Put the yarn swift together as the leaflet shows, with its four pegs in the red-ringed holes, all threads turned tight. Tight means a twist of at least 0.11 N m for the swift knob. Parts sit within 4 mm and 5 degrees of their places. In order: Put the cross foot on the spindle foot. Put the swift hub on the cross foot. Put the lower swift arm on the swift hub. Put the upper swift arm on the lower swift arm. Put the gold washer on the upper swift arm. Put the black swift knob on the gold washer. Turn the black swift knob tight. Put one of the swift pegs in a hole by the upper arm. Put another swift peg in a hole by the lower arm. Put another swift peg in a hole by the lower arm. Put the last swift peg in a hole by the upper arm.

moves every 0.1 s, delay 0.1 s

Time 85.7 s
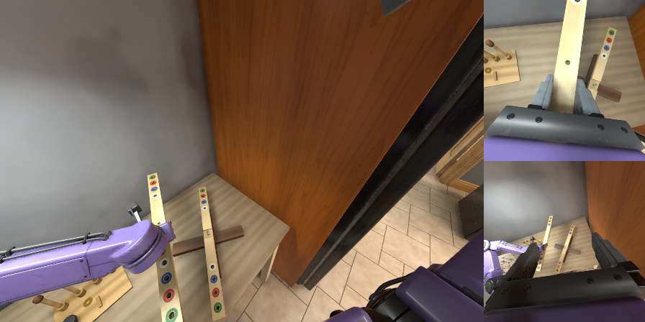C539 R545489321439561550572515568094e611533284 L440625314474581552590500544039e382563248

L511516507501524500500
L511515507501523500500
L510515507500523500500
L511515506500523500500
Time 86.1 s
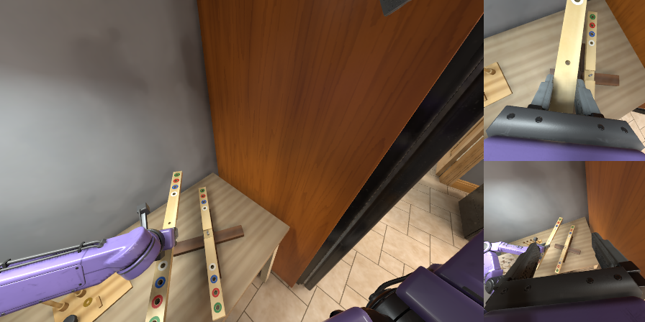C539 R545489321439561550572515568094e611533284 L444631316489581558598500518039e379568244

L511515506500524500500
L511515506501524500500
L510515506501523500500
L510515506501523500500
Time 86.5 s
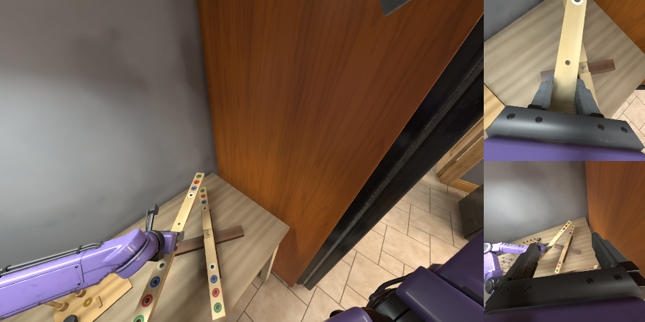C539 R545489321439561550572515568094e611533284 L447636319506581558599500489039e377571241

L510515506501523500500
L510515505501523500500
L510515505501523500500e500508500
L510516504500523499500
